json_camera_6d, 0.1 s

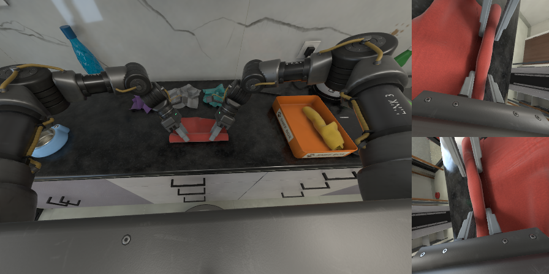R 26 -5 598, -47 78 41, -4 -49 87, 26. L -84 -1 596, 53 73 44, 5 49 -87, 26. Base. Head -3 56. Camera 522, 0 -56 -83
{"right": {"position": [0.026, -0.005, 0.598], "rotation": [-0.881, -0.394, -0.264, -0.043, -0.488, 0.872], "gripper": 0.026}, "left": {"position": [-0.084, -0.001, 0.596], "rotation": [0.850, -0.479, -0.222, 0.047, 0.487, -0.872], "gripper": 0.026}, "base": [0.000, 0.000, 0.000], "head": [-0.054, 0.979]}

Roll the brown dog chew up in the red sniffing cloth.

{"right": {"position": [0.026, -0.007, 0.597], "rotation": [-0.880, -0.429, -0.201, -0.044, -0.349, 0.936], "gripper": 0.022}, "left": {"position": [-0.084, -0.004, 0.596], "rotation": [0.850, -0.506, -0.146, 0.046, 0.348, -0.936], "gripper": 0.023}, "base": [0.000, 0.000, 0.000], "head": [-0.054, 0.979]}
